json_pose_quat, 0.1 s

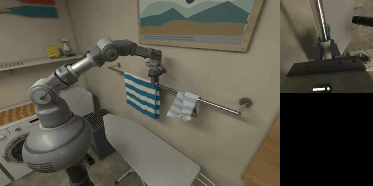R 380 -553 1443, 1 0 -100, -71 70 -1, 28. Camera -493 -482 1831, 89 5 -46, 3 -100 -3
{"arm": {"position": [0.380, -0.553, 1.443], "rotation": [0.002, -0.386, 0.923, -0.003], "gripper": 0.028}}

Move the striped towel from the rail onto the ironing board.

{"arm": {"position": [0.335, -0.596, 1.442], "rotation": [-0.001, -0.385, 0.923, -0.002], "gripper": 0.027}}
